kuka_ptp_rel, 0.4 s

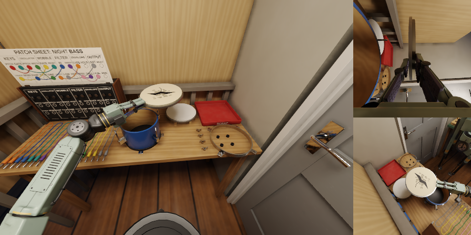R joints -82 73 77 110 26 42 -21, 740 10 234, 42 -90 8, -4 7 100, 15. Torso joints 612. Head -16 39. Camera 239 -24 533, 75 -21 -63, -28 -96 0

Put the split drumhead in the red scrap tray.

PTP_REL {A1 7.06, A2 8.26, A3 5.93, A4 11.86, A5 2.74, A6 -30.23, A7 -3.89}
GRIP(0.0)
